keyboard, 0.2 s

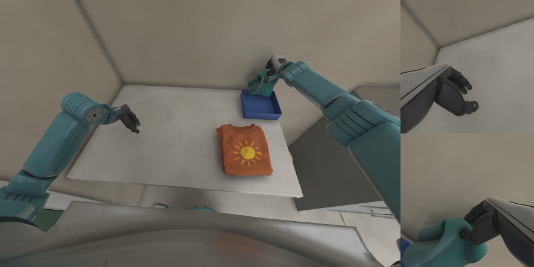R 347 392 643, 4 84 54, 6 -54 84, 7, tips 12 37 123, 22 57 125, 5 60 126. L -272 458 340, 30 95 -7, 34 -18 -92, 30, tips 15 -24 124, 21 -69 125, 4 -69 125. Base. Head 5 56. Camera 1401, 0 83 56, 100 0 0

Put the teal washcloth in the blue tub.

R> a1 f6 s2 x7 L> x1
